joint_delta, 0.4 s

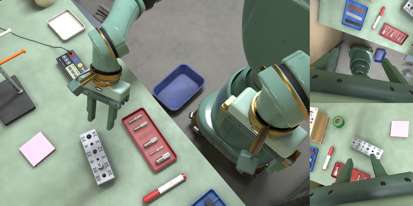R joints 76 30 -47 84 89 -105 52, 662 -188 173, 45 21 -87, 35 -94 -5, 44. L joints 119 22 -83 80 157 -135 113, 518 100 321, 0 0 -100, 0 -100 0, 110. Torso joints 278. Camera 758 106 837, -31 -32 -90, -72 69 0

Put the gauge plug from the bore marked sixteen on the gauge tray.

R408454529428322761258500
